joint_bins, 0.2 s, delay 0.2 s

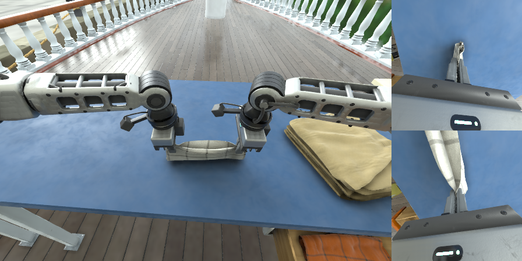R joints 81 38 -90 108 -103 81 -20, 435 -114 883, 12 6 -99, 99 1 12, 4. L joints 85 32 -95 106 78 -79 -14, 432 83 882, 12 -5 -99, 99 1 12, 4. Torso joints 393. Base. Head 2 45. Camera 121 3 1268, 71 3 -71, 4 -100 0

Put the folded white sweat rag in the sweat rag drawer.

134 128 132 127 132 131 123 0 137 129 129 130 134 127 131 0 128 128 128 128 128 128
